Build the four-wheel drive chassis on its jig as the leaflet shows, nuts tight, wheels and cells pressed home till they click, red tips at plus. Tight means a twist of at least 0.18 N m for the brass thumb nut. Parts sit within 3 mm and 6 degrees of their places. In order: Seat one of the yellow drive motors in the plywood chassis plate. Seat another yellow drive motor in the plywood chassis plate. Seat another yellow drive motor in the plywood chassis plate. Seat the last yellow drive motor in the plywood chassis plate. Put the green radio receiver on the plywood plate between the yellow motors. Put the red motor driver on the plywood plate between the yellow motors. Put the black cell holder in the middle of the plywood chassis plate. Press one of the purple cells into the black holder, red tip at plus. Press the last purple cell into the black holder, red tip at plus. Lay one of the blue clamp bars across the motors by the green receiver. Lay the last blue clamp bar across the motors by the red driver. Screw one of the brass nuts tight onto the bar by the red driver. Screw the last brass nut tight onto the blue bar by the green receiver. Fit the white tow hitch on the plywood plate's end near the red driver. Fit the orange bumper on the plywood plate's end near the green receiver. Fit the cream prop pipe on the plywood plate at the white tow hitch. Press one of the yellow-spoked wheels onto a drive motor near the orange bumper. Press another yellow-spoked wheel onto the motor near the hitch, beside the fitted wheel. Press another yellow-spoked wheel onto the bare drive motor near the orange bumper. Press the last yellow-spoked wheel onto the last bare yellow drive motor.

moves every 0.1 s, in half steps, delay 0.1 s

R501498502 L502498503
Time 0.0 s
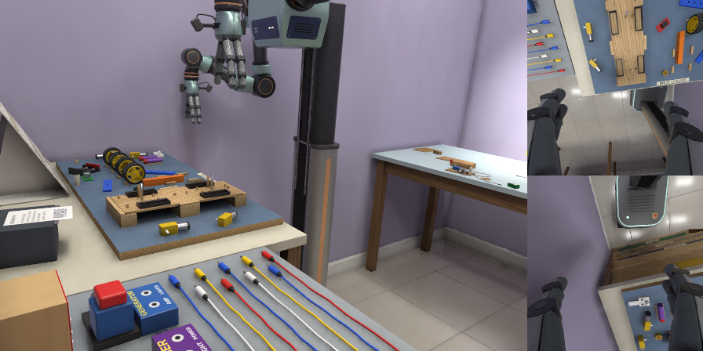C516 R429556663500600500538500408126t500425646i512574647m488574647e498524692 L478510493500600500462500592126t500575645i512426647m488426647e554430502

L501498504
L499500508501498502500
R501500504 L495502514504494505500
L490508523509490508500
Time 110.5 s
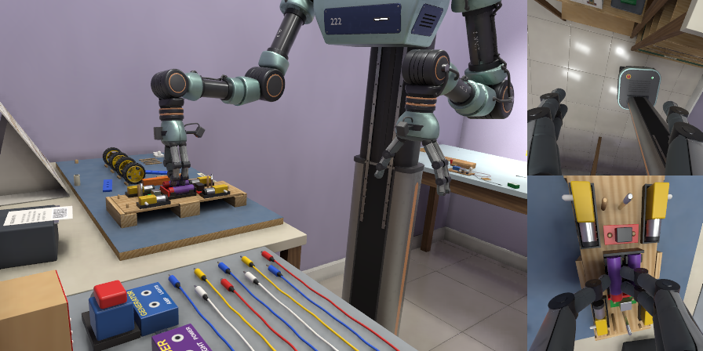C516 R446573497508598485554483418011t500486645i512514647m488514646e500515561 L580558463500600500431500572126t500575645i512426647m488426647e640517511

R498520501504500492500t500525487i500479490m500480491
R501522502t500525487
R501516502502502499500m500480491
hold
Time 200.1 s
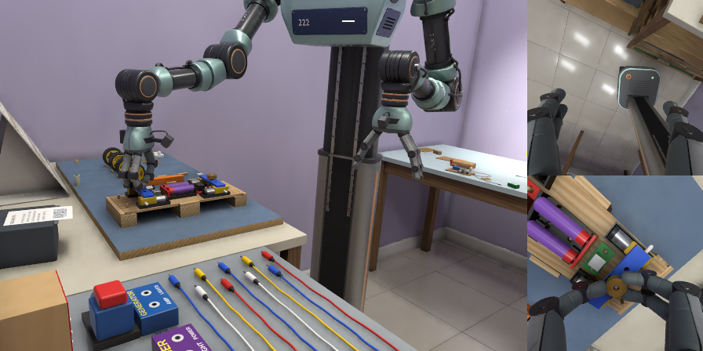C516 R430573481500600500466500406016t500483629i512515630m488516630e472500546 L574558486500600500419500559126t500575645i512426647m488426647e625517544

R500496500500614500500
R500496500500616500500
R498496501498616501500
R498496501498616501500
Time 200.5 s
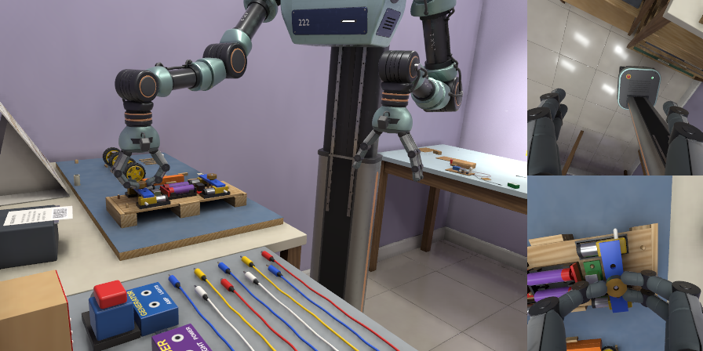C516 R430573480500600500408500462016t500482629i512515630m488516630e472500546 L574558486500600500419500559126t500575645i512426647m488426647e625517544

R498496501500616500500
R498496501500618500500
R500496503500618500500
R500496503500614500500
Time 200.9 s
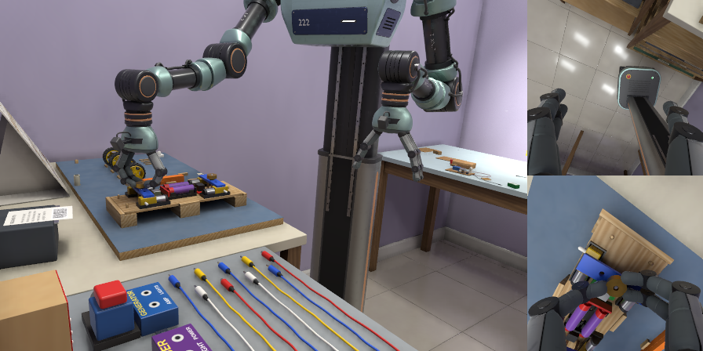C516 R430573480500600500410500544016t500482629i512515630m488516630e472500546 L574558486500600500419500559126t500575645i512426647m488426647e625517544

R500496503500616500500
R500496503500616500500
R500496503500614500500
R500496503500618500500
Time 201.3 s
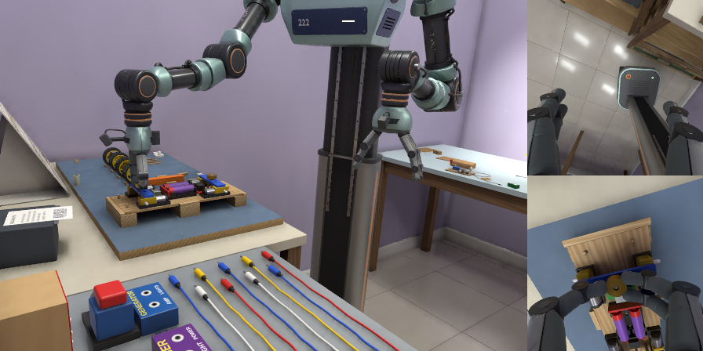C516 R430573480500600500472500596016t500482629i512515630m488516631e472500546 L574558486500600500419500559126t500575645i512426647m488426647e625517544

R500496503500610500500
R500496503500570500500
R500496503500526500500
hold
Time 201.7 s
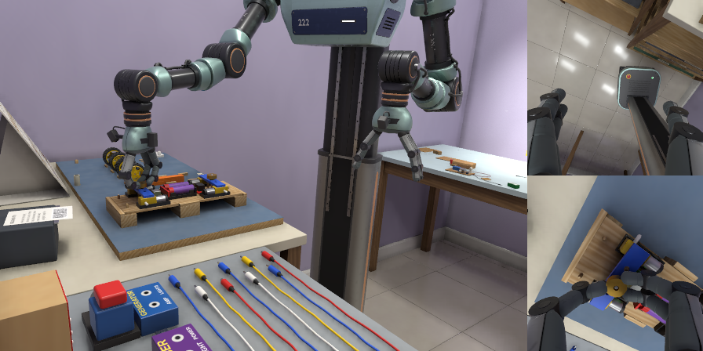C516 R429573480500600500533500594016t500483629i512515630m488516631e472500546 L574558486500600500419500559126t500575645i512426647m488426647e625517544

Rm500491495
Rt500508496i500494497m500493496
R500496503500496500500t500503499i500498499m500498499
R500496503500488500500t500499500i500501500m500501500
R502496503500466500500t500498500i500502500m500502500
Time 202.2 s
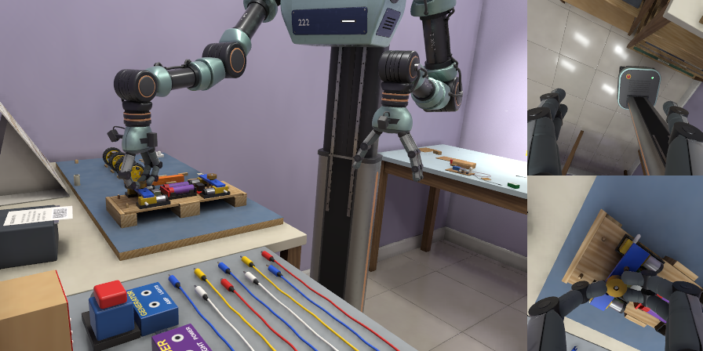C516 R429573480500600500532500595017t500482630i512516631m488517631e472499546 L574558486500600500419500559126t500575645i512426647m488426647e625517544

R502496503500442500500t500497500i500503500m500503500
R502498503500414500500t500497500
R502498503500396500500m500502500
R504498502500388500500
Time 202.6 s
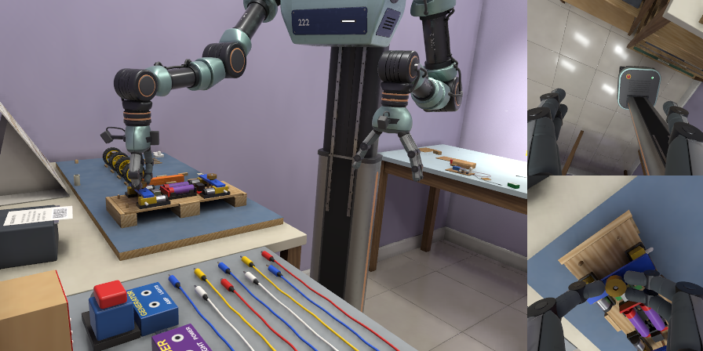C516 R429573480500600500484500599023t500478630i512519631m488520631e472499546 L574558486500600500419500559126t500575645i512426647m488426647e625517544

R504498502500384500500i500501500
R502498503500384500500
R502498503499382498500t500501500
R502498503499384498500t500501500
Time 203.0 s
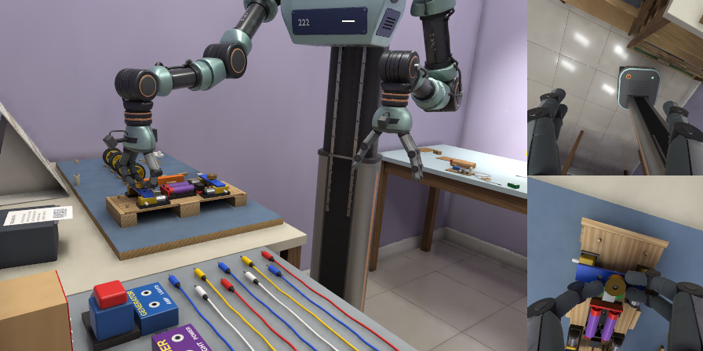C516 R430573480500600500415500553025t500478630i512520631m488520631e472500546 L574558486500600500419500559126t500575645i512426647m488426647e625517544

R501498504500384500500
R500498503500384500500
R500498503500382500500
R500498503500384500500
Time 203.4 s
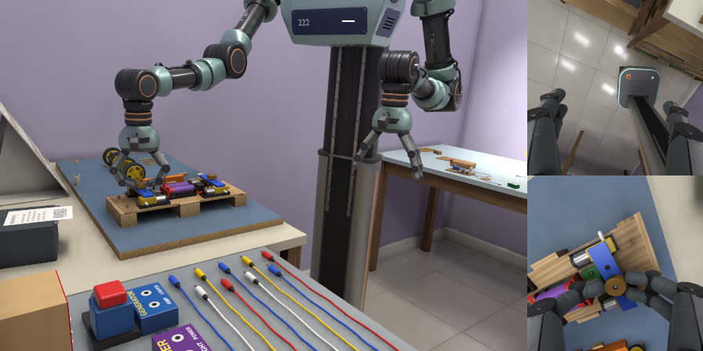C516 R430573480500600500404500471024t500479630i512520631m488520631e472500546 L574558486500600500419500559126t500575645i512426647m488426647e625517544

R501498504500384500500
R501498504500384500500
R500498503500386500500
R500498503500382500500
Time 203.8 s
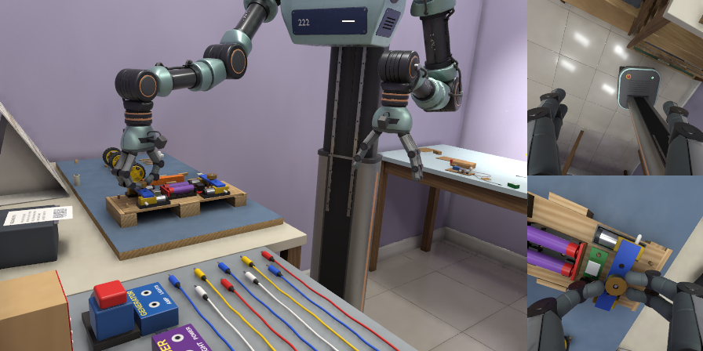C516 R429573481500600500459500409024t500479630i512520631m488520631e472500546 L574558486500600500419500559126t500575645i512426647m488426647e625517544

R501498502500384500500
R501498502500382500500
R501498502500382500500
R500498503500384500500
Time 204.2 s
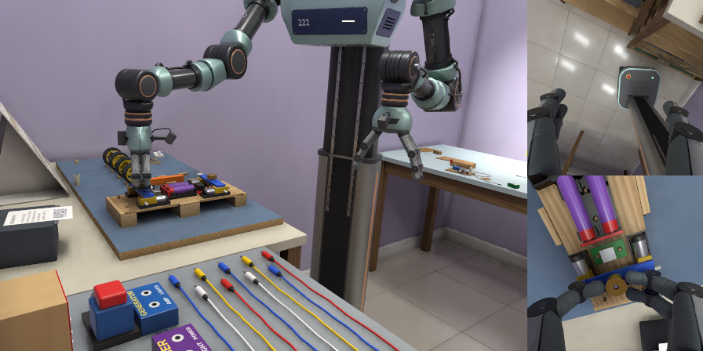C516 R429573480500600500541500409024t500479630i512520631m488520631e472500546 L574558486500600500419500559126t500575645i512426647m488426647e625517544

R500498503500382500500
R500498500500382500500
R500498500500382500500
R501496502500382500500
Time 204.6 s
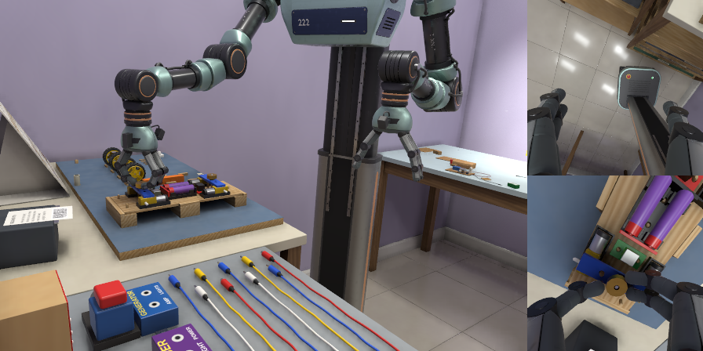C516 R429573480500600500596500471024t500479630i512520631m488520631e472500546 L574558486500600500419500559126t500575645i512426647m488426647e625517544

R501496502500386500500
R501498502500386500500
R501498502500390500500
R501498502500430500500
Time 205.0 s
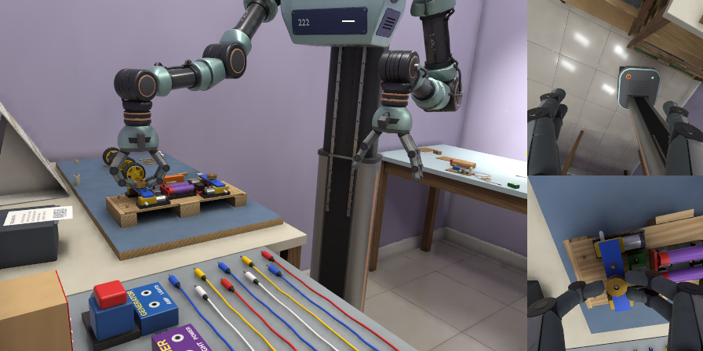C516 R429573480500600500586500552024t500479630i512520631m488520631e472500546 L574558486500600500419500559126t500575645i512426647m488426647e625517544

R501498502500472500500
hold
hold
Rt500504500i500495500m500495500
R501498502500502500500t500505500
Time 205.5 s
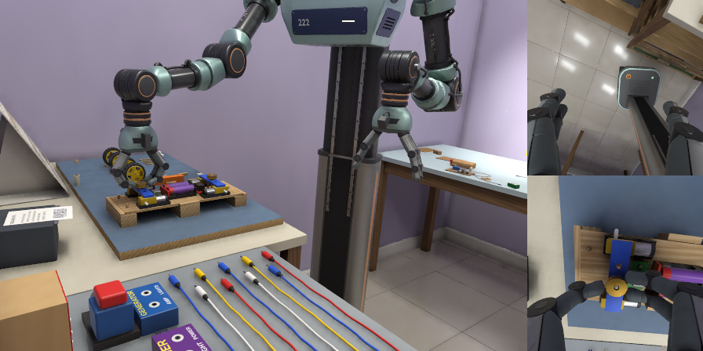C516 R429573480500600500573500569024t500479630i512520631m488520631e472500546 L574558486500600500419500559126t500575645i512426647m488426647e625517544

R502498503500508500500i500494500m500495500
R501498502500516500500t500499499i500499499m500499499
R503498500500540500500t500503497i500496497m500496497
R501498502500566500500t500508495i500494496m500493496
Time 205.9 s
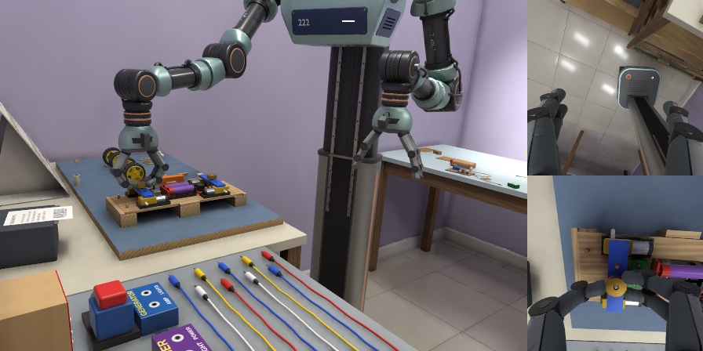C516 R429573480500600500578500562019t500481630i512516631m488517631e472500546 L574558486500600500419500559126t500575645i512426647m488426647e625517544

R501498502498590501500t500511494i500491496m500491496
R501496502498604501500i500492496
R502496503500616500500t500510495i500491496m500491496
R502496503500618500500m500491496
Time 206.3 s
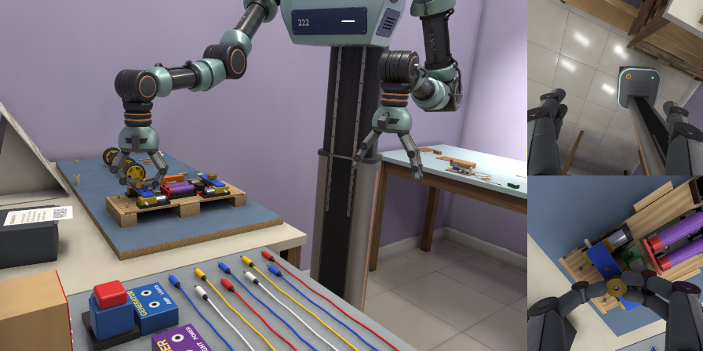C516 R429573480500600500600500499016t500482629i512515630m488516630e472500546 L573558486500600500419500559126t500575645i512426647m488426647e625517544

R501496502500616500500
R501496502500614500500
R501496502500616500500
R501496502500616500500
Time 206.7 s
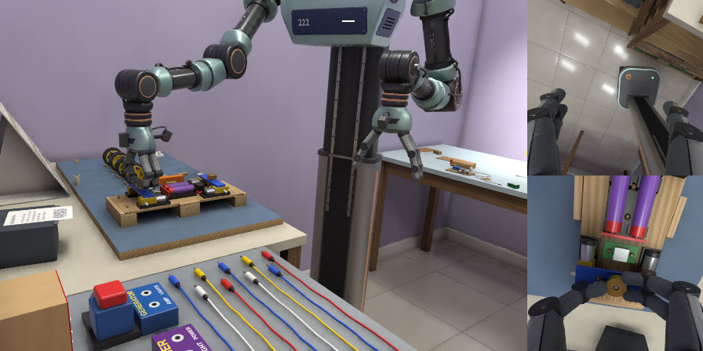C516 R429573480500600500566500425016t500482629i512515630m488516630e472500546 L574558486500600500419500559126t500575645i512426647m488426647e625517544

R501496502500618500500
R501496502500616500500
R501496502500616500500
R501496502498618501500
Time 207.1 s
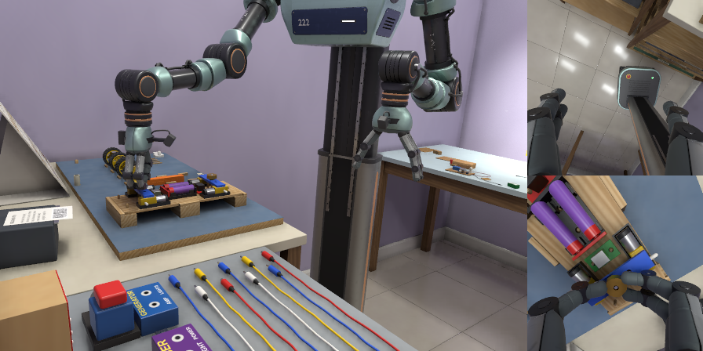C516 R430573480500600500487500401016t500482629i512515630m488516630e472500546 L574558486500600500419500559126t500575645i512426647m488426647e625517544

R501496502498614501500
R501496502500614500500
R501496502500616500500
R501496502500616500500
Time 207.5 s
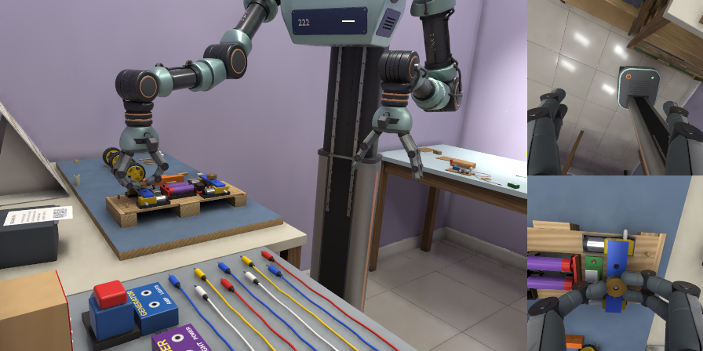C516 R430573480500600500418500443016t500482629i512515630m488516630e472500546 L574558486500600500419500559126t500575645i512426647m488426647e625517544

R501496502500616500500
R501496502500618500500
R501496502500616500500
R501496502500614500500
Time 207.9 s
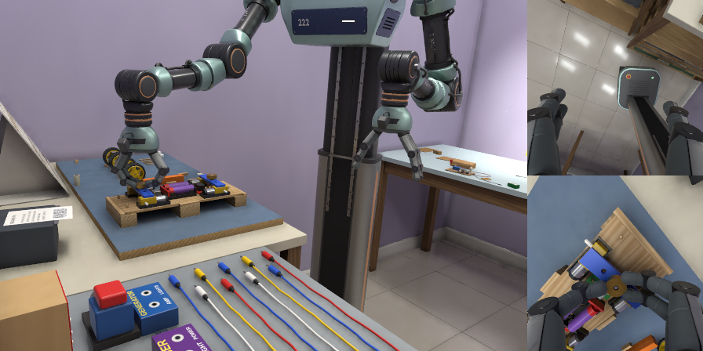C516 R430573480500600500403500525016t500482629i512515630m488516630e472500546 L574558486500600500419500559126t500575645i512426647m488426647e625517544

R501496502500614500500
R501496502501616502500
R500496503501616502500
R500496503498618501500
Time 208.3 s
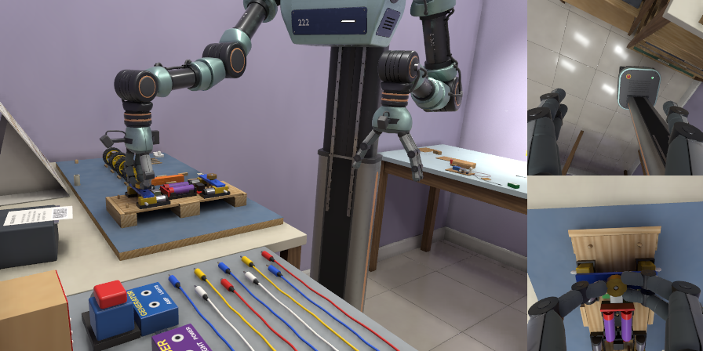C516 R430573480500600501453500588016t500482629i512515630m488516630e472499546 L573558486500600500419500559126t500575645i512426647m488426647e625517544

R500496503498616501500
R500496503500606500500
R501496502500566500500
R501496502500528500500
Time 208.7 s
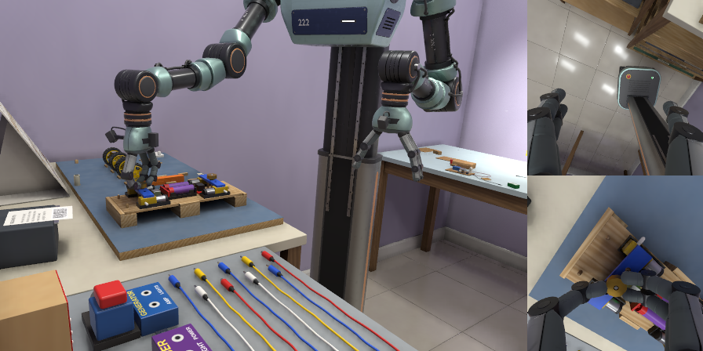C516 R429573480500600500529500596016t500482629i512515630m488516630e472500546 L574558486500600500419500559126t500575645i512426647m488426647e625517544

hold
hold
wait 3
R502494503
hold
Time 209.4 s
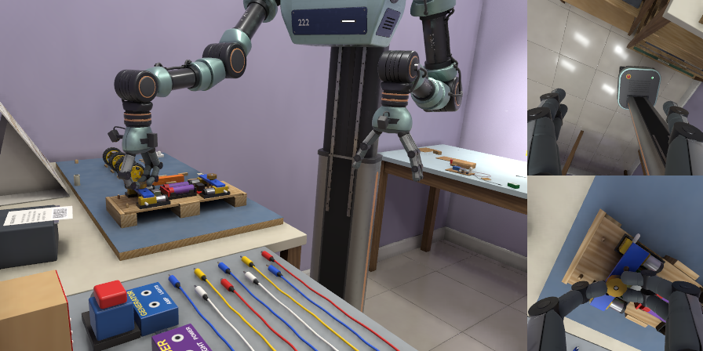C516 R429573480500600500534500594016t500482629i512515630m488516630e472500546 L574558486500600500419500559126t500575645i512426647m488426647e625517544

hold
hold
R501496502500496500500t500505497i500495498m500495498
R501496502500488500500t500501500i500499500m500499500
R501494502500466500500t500498500i500501500m500501500
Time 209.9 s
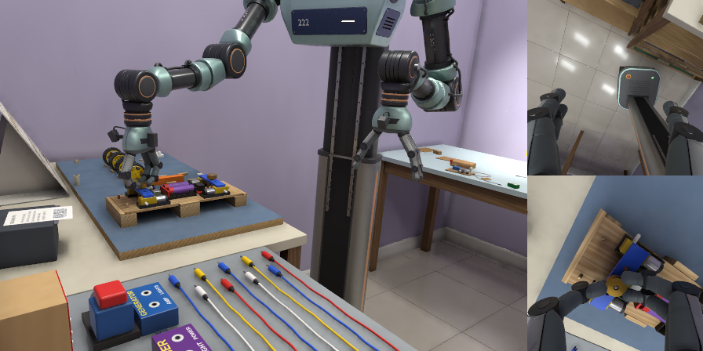C516 R429573480500600500532500595016t500482629i512515631m488516631e472500546 L573558486500600500419500559126t500575645i512426647m488426647e625517544

R502496503500444500500t500497500i500503500m500503500
R502496503500416500500t500497499i500503499m500504499
R504498502500396500500
R504498502500386500500i500502500
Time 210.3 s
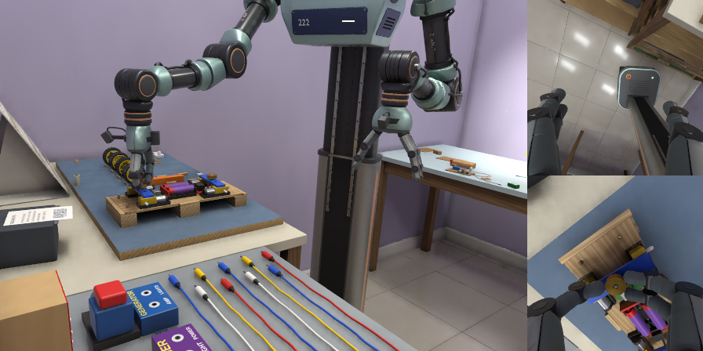C516 R430573480500600500484500599023t500479629i512518631m488519631e472500546 L574558486500600500419500559126t500575645i512426647m488426647e625517544

R501498502500382500500i500502500
R501498504500382500500t500500501
R501498504500384500500
R502500503500384500500
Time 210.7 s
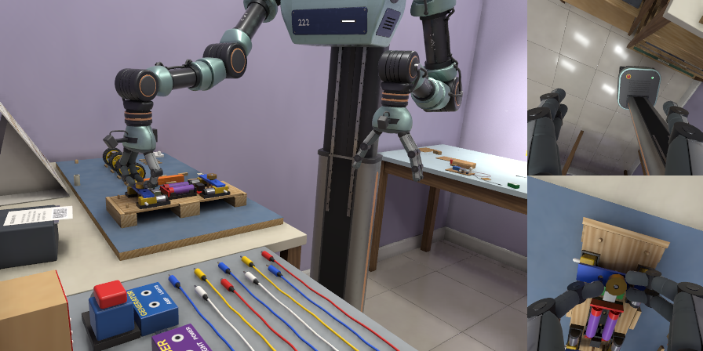C516 R430573480500600500415500553025t500478629i512520631m488520630e472500546 L574558486500600500419500559126t500575645i512426647m488426647e625517544

R502498503500384500500
R502498503500382500500
R500498503500382500500
R500498503500382500500
